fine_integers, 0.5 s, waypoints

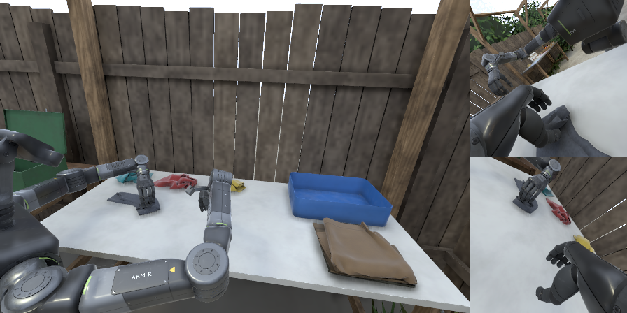R 594 -217 113, 0 0 -100, 51 86 0, 58, tips 15 10 124, 21 83 125, 4 83 125, -13 83 122, -28 86 109. L 559 147 44, -20 -31 -93, 49 79 -37, 51, tips 15 -13 124, 21 -79 125, 4 -78 126, -13 -80 122, -29 -81 110. Base. Camera 18 -696 641, 80 49 -35, 53 -84 4
59355,-21663,11335,8360,30261,-3,5801,1504,1029,12393,2100,8321,12524,422,8341,12531,-1252,8313,12157,-2753,8581,10880,55850,14673,4381,-8170,-28738,5431,5121,1511,-1255,12435,2130,-7930,12543,392,-7822,12562,-1315,-7996,12192,-2863,-8069,11032,0,0,0

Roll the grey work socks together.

59395,-21694,11279,8365,30269,0,5813,1526,1009,12394,2105,8329,12526,420,8301,12498,-1234,8245,12150,-2744,8588,10877,55344,13825,6312,-8619,-30292,-552,5524,1512,-1177,12409,2048,-8231,12490,412,-8215,12510,-1273,-8211,12157,-2813,-8407,10936,5,10,0
